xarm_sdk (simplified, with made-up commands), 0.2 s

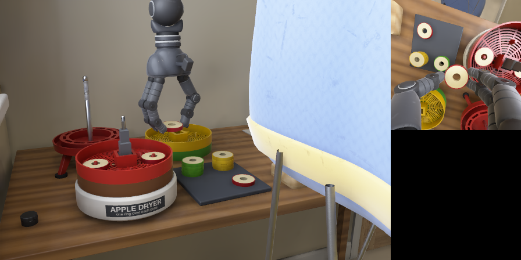R 672 30 159, -5 -1 -100, -12 99 0, 48, tips 0 -36 177, 15 35 178, -15 35 178. Base. Camera -141 389 400, 85 -44 -28, -46 -89 0
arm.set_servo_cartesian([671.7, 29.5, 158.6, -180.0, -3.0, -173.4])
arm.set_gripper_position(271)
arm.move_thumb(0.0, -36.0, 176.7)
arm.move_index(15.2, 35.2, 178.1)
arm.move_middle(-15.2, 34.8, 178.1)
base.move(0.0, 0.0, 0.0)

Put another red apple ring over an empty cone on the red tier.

arm.set_servo_cartesian([683.2, 86.8, 160.3, -180.0, -1.3, -173.4])
arm.set_gripper_position(187)
arm.move_thumb(0.0, -31.2, 176.1)
arm.move_index(15.2, 31.6, 177.4)
arm.move_middle(-15.2, 32.2, 177.2)
